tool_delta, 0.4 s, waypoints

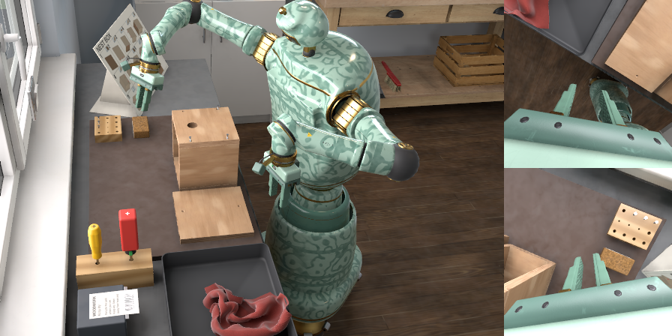R -301 1048 1730, -19 95 -23, -73 2 68, 20. L 130 1028 1264, 0 100 0, -49 0 87, 44. Base. Camera 1215, 3 59 80, 100 -6 0

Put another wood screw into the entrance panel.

R546613572483501555500 L500500500500500500500
